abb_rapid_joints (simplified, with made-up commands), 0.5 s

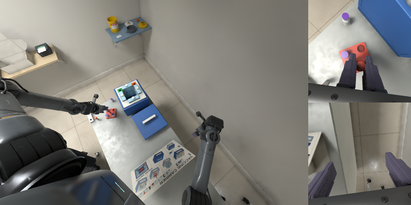R joints 17 -5 -13 79 3 -95 115, 521 -121 220, 1 3 -100, 97 -24 1, 94. L joints -44 85 -27 98 6 -16 -81, 240 571 155, 41 11 -91, 28 -96 1, 17. Torso joints 671. Base. Camera 208 37 1002, 34 26 -91, 61 -80 0
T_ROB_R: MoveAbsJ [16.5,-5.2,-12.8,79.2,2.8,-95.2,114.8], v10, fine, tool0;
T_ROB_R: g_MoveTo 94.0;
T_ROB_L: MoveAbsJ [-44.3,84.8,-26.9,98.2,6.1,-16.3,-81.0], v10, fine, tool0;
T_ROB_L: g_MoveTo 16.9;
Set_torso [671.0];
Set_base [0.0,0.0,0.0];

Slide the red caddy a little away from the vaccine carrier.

T_ROB_L: MoveAbsJ [-44.2,84.8,-26.9,98.1,6.2,-16.3,-81.0], v10, fine, tool0;
T_ROB_L: g_MoveTo 41.9;
Set_base [0.1,-0.2,0.0];
